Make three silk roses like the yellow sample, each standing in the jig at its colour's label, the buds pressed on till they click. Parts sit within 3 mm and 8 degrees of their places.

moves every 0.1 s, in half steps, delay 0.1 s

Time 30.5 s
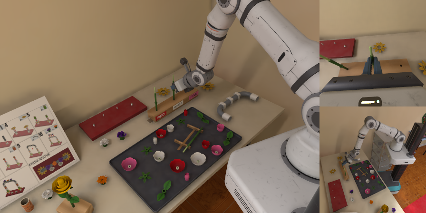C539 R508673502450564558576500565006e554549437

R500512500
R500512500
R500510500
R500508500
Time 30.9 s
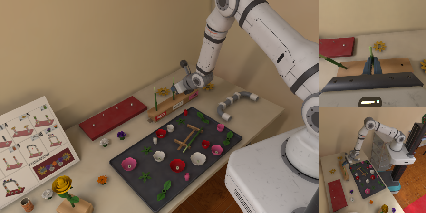C539 R508676502450564558576500565006e553551438

hold
hold
R500500500
hold
hold
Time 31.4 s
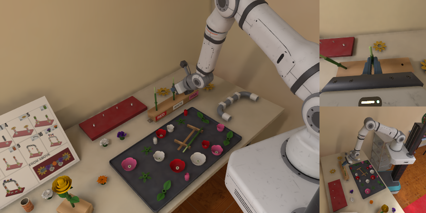C539 R508676502450564558576500565006e553552438

hold
R500500500500500500513
hold
hold
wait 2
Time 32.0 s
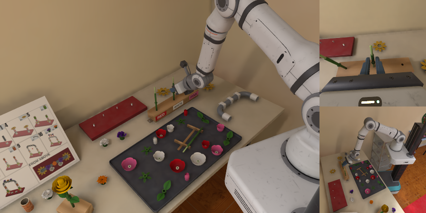C539 R508676502450564558576500565019e553552438

hold
hold
hold
hold
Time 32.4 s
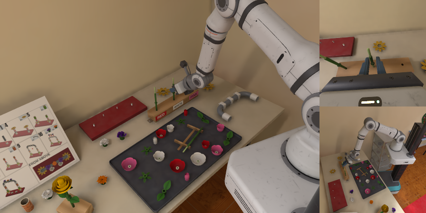C539 R508676502450564558576500565019e553552438

hold
R516482481
R531464464498500498500
R533448460497492490500
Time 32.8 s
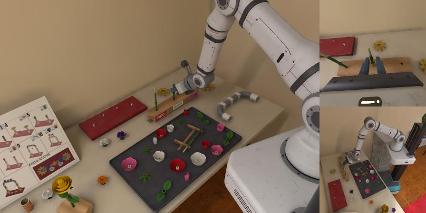C539 R510674500450564558576500565019e553550438

R525446466496482480500
R517456463492476473500
R516470455492476471500
R512488449492476469500
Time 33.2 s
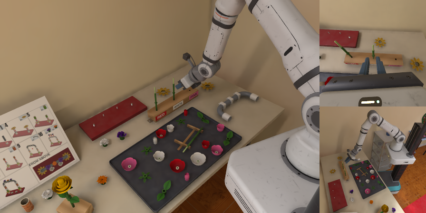C539 R515664492453573549566492574019e558537432

R510502447492474469500
R508510450490474469500
R510512453492476469500
R508512452494476469500
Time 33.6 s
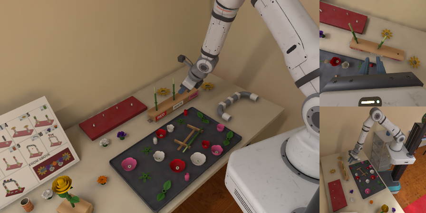C539 R517665481463585537549484586019e558530427

R506514450494474471500
R508512454496474472500
R507512456496476470500
R508512454496476470500
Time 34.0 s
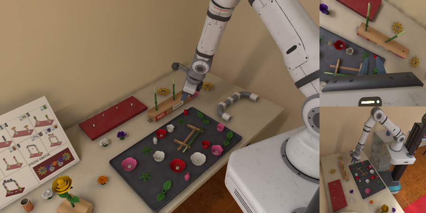C539 R519667472475592529529478593019e554528423

R506512454498474470500
R507512456498472472500
R507512458500474472500
R507512458500474470500
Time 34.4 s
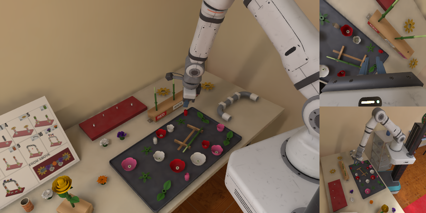C539 R520669463490596524506476597019e549527419

R507512458502474470500
R507512460502472472500
R507510460502472472500
R507510462502474472500
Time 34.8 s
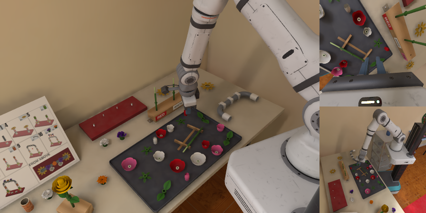C539 R522672455505597525482476595019e543528415

R507510462502474472500
R507510464502472472500
R507510464504472472500
R505510464504472472500
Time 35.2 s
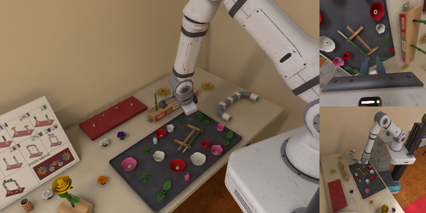C539 R523674447519594529459480589019e536530410

R505512466506472474500
R504516468506472474500
R506518470506472474500
R504520472504472472500
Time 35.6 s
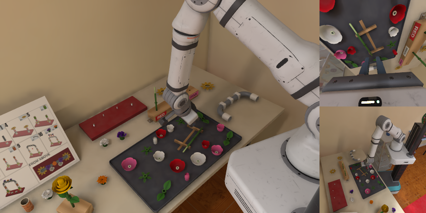C539 R524676441529588538439486578019e528534405

R504524476506472472500
R504528480506472474500
R503532484508474477500
R503538488505482484500
